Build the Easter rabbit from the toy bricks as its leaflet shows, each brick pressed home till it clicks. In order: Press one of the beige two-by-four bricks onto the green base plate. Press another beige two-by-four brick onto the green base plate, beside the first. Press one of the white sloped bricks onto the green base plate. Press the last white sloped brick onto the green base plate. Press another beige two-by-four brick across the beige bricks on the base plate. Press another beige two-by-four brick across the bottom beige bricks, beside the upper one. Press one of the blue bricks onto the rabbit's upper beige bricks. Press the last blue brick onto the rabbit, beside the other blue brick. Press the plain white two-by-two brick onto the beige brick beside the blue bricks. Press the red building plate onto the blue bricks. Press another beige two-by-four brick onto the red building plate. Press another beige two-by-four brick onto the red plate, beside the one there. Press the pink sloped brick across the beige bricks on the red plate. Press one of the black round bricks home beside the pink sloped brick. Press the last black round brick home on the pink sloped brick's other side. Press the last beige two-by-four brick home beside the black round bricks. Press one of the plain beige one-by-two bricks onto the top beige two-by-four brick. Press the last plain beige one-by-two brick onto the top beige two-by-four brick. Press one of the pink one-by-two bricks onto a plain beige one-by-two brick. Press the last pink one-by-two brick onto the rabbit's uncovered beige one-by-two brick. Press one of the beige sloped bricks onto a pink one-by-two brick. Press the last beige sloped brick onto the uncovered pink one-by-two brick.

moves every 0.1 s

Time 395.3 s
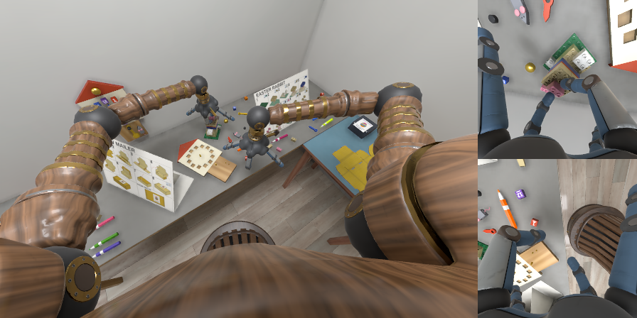C561 R517675348500600500468500405071t500455679i646500658m500545679r354500657e619585346 L455686427503597523487523404025t500523679i640500663m500478679r355500659e394593328

L500504498
L500500499t500526508m500498500
L500499498t500522506
L499498497t500516503m500499499e500498500
L500493497t500509501e499496500
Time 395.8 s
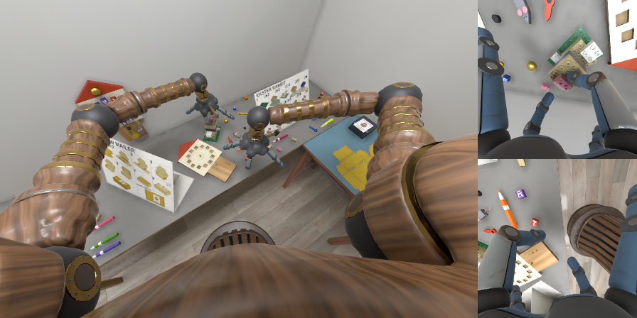C561 R517675347500600500468500405071t500455679i646500658m500545679r354500657e619585345 L455684426503597523487523403048t500544686i640500663m500476679r355500659e393592327

L499487497t500501500e497493500
L493480494t500489497
L485475490t500482494
L474477484t500484494
L465480479t500490496e467491483
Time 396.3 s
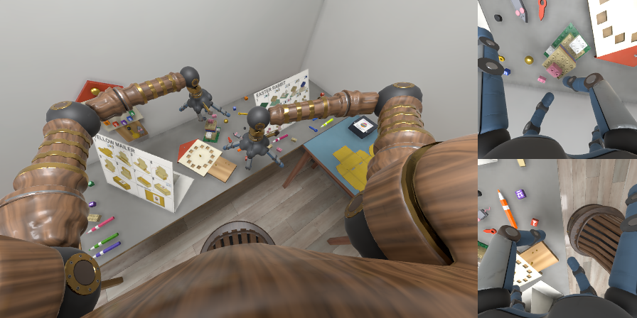C561 R517675347500600500468500405071t500455679i646500658m500545679r354500657e619584345 L447673420503597524487524404031t500527679i640500663m500476679r355500659e384586323

L458482476e463489479
L456484474e462492474
L455485473499499499500t500499500e464493473
L455485473499497499500e467492473
L455486473498495500500e470494472
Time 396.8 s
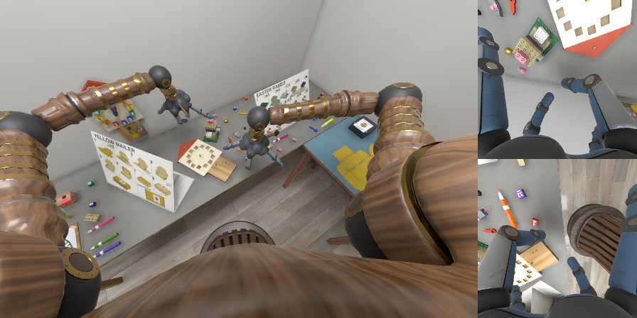C561 R517675347500600500468500405071t500455679i646500658m500545679r354500657e619585345 L423664406503597524490524403028t500524679i640500663m500476679r355500659e362581307

L456485474498493500500e472494471
L456483474498492499500e473492470
L456482474497492499500e475490470
L457481474497491499500e478491471
L458480475498491499500e480488472
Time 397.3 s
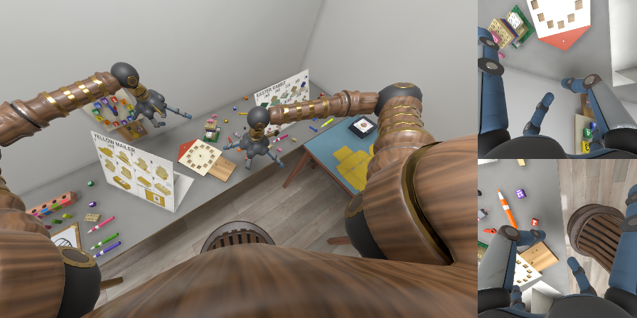C561 R517675347500600500468500405071t500455679i646500658m500545679r354500657e620584345 L399654392501598521506521402028t500524679i640500663m500476679r355500659e347575289

L459478475498491499500
L459477475498491500500
L458477476498491500500
L458479476497491499500e487486473
L458482475497491499500
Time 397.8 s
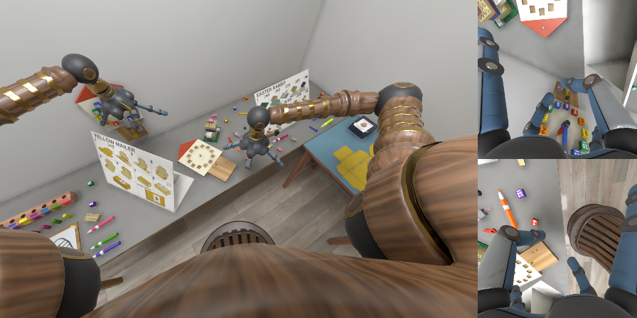C561 R517675348500600500468500405071t500455679i646500658m500545679r354500657e620584346 L378643379500598518522518404028t500524679i640500663m500476679r355500659e337568270

L457483475498492500500
L456485475499492500500e490494470
L455487475499491500500e492493473
L454491476498491500500e493493475
L454494478498491500500e494495478
